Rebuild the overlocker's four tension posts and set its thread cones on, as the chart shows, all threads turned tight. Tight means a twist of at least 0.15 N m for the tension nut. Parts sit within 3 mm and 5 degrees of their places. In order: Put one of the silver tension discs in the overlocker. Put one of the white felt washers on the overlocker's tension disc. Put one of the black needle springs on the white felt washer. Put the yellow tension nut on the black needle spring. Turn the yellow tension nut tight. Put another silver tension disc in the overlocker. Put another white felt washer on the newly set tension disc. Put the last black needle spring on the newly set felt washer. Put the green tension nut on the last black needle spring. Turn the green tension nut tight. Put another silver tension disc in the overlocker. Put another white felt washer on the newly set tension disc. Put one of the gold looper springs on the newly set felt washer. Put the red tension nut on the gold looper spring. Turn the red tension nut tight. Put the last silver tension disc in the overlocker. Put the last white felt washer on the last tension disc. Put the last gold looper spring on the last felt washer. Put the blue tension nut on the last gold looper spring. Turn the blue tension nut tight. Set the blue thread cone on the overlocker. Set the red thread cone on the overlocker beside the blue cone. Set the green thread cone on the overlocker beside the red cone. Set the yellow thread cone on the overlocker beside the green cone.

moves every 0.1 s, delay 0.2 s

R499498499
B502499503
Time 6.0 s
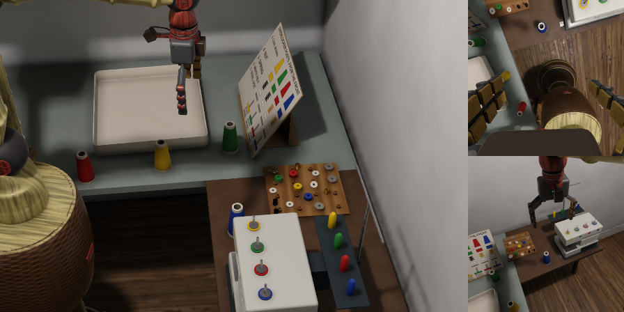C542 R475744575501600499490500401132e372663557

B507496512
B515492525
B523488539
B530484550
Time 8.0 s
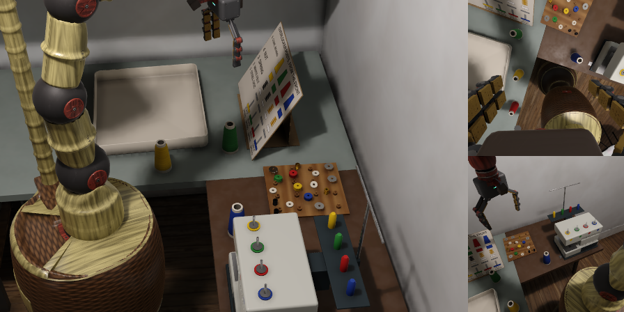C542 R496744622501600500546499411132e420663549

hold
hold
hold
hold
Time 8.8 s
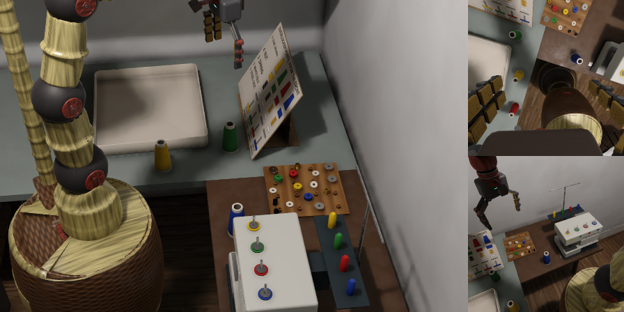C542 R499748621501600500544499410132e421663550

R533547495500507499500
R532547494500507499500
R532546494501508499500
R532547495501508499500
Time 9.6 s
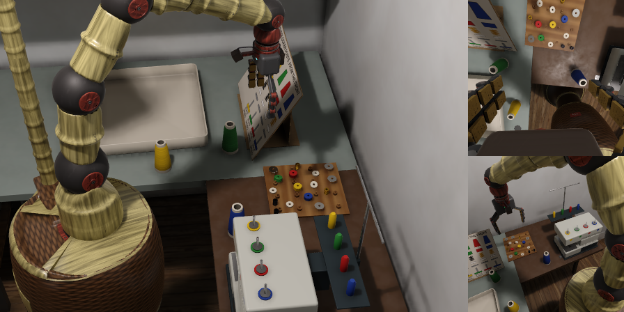C542 R526786619499600499525500403132e445672565

R533546495501508499500
R532546495501508499500
R529542495500507499500
R523534496500505498500
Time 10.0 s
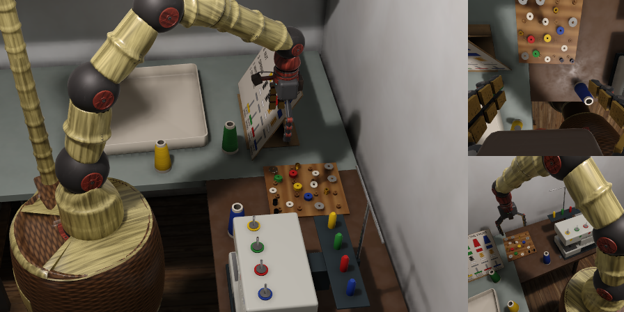C542 R539806618499600500514500401132e460681571

R514518498
R505505498
hold
hold
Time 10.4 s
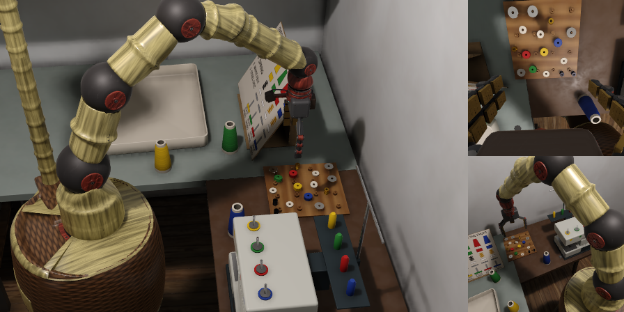C542 R548818617500600500508500400132e471690574

hold
hold
hold
R499497498
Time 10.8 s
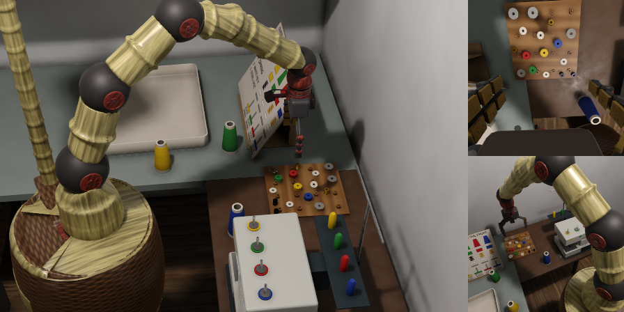C542 R547818617500600500508500400132e471690574

hold
hold
hold
hold
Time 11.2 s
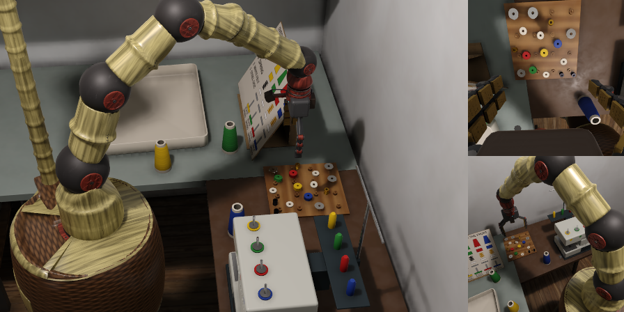C542 R547818617500600500508500400132e471690574

R506508494500498500460
R512518488500495500460
R518530482500492501460
R522534479501490500500
R523538477501489500500
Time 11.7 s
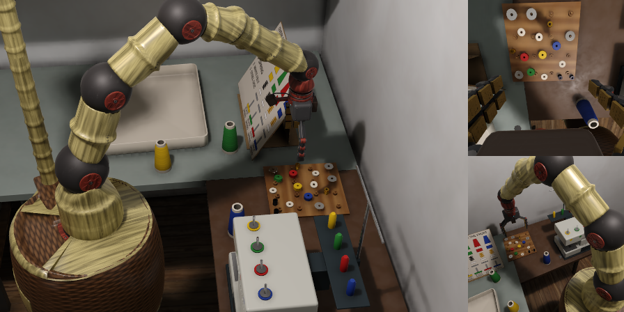C542 R550821615500600500512500401132e473692574

R524537477500489499460
R524537478500489499460
R523537479500489498460
R521538481500490498460
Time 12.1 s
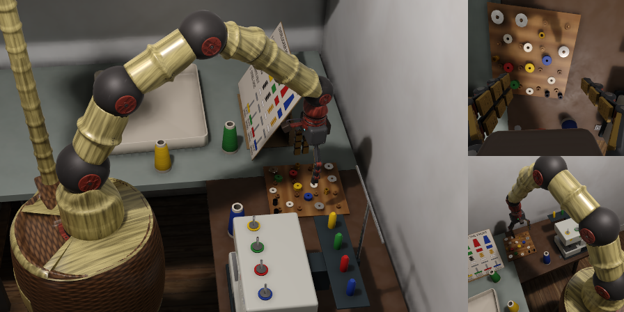C542 R559837607499600500526500403110e484702573

R517537483500492499460
R510531489500495499460
R504522495500498499462
R500510499
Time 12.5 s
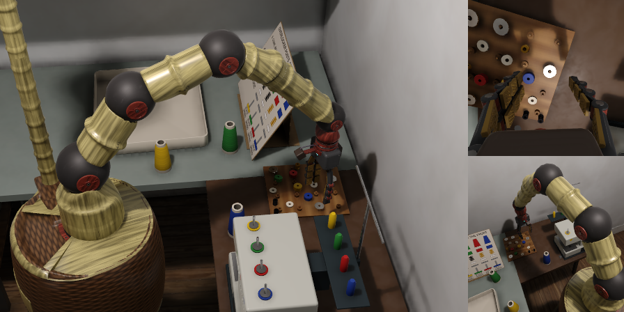C542 R568853599499600500539500408074e494714572

hold
hold
hold
R499499500
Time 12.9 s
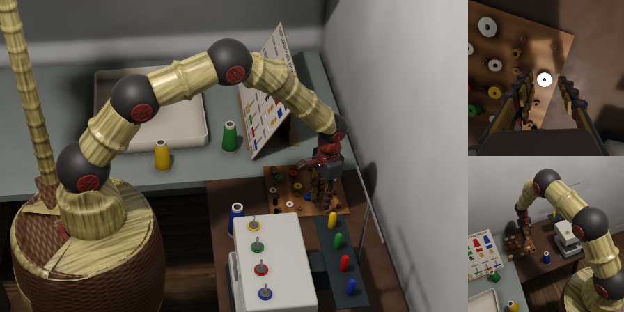C542 R570859598500600500541500409037e497718572

hold
hold
R498498500
hold
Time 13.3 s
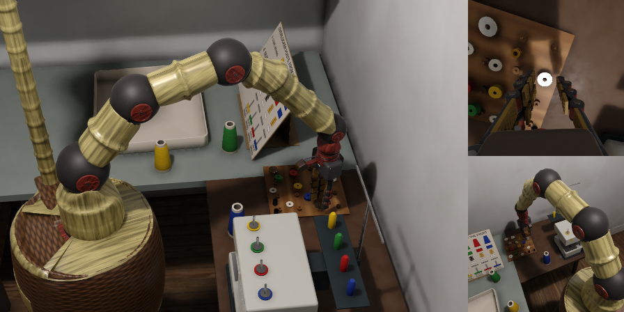C542 R570859598500600500541500409036e497718572

hold
hold
R499499500
R499501500
R499506500
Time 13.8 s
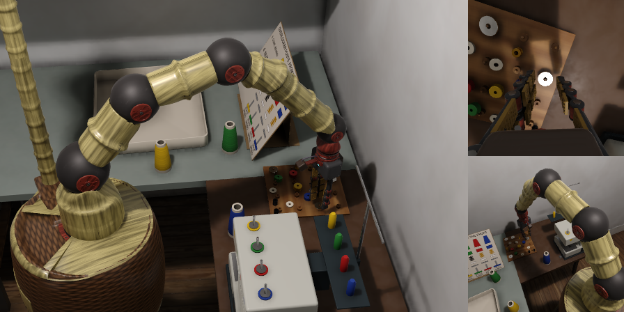C542 R569859598500600500541500409036e497718572

R499510499
R499509499
R499505499
hold
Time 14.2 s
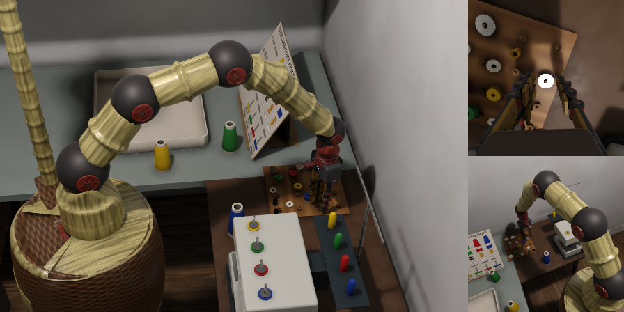C542 R569863598500600500541500409036e498719573

hold
hold
R499498500500500500489
hold
hold
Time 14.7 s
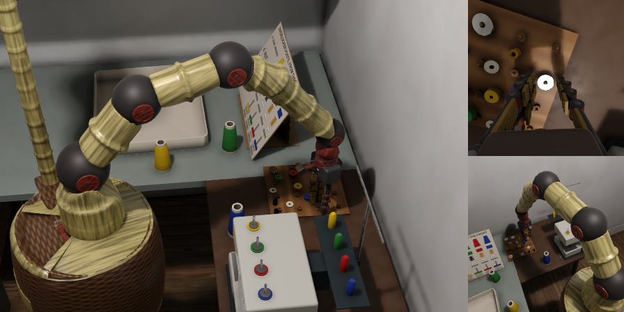C542 R569864598500600500541500409036e498720573

hold
hold
hold
hold
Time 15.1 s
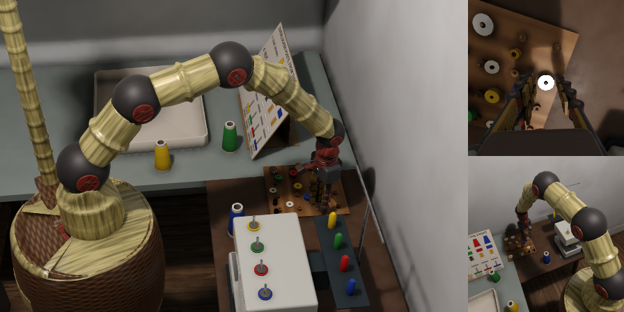C542 R569864599500600500541500409033e498720573

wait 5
R499498499
hold
hold
R500485499
R499470498
R495455494
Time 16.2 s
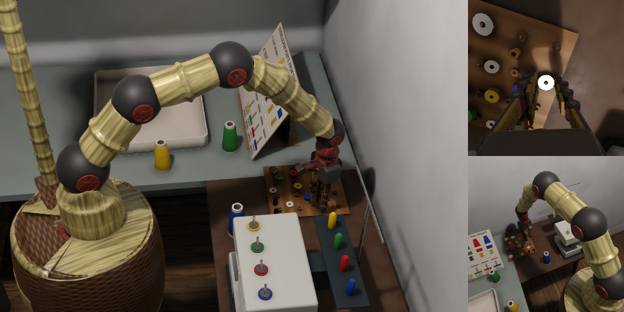C542 R569863598500600500541500409027e498720573

R488451487
R482451478
R477455472
R473458468500501501500
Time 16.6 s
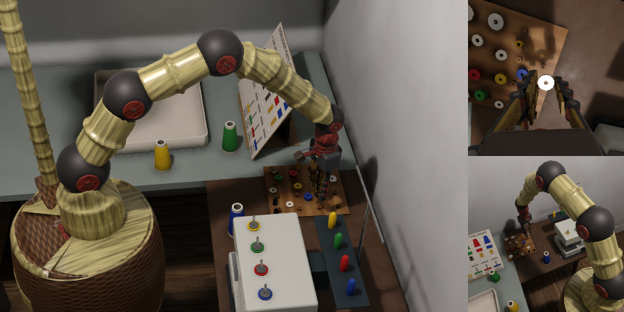C542 R566846595501600500541500409027e492710570

R473458468
R473458467
R473458467
R473458468
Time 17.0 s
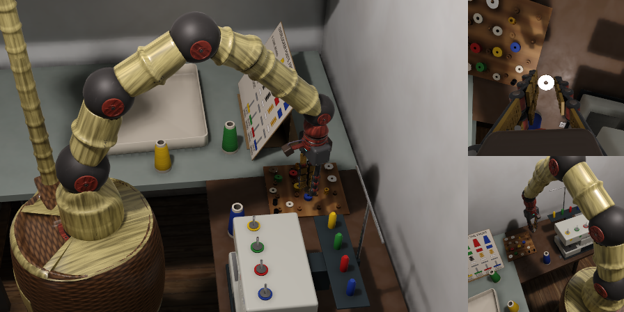C542 R557832584501600500540500408027e480694561

R473458468
R472458467
R472459467500501501500
R470463465
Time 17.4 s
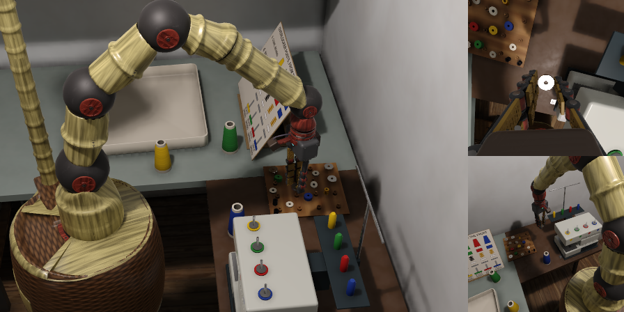C542 R545813570501600500540500408027e465682553

R468469462
R465475459
R464481457
R463488457
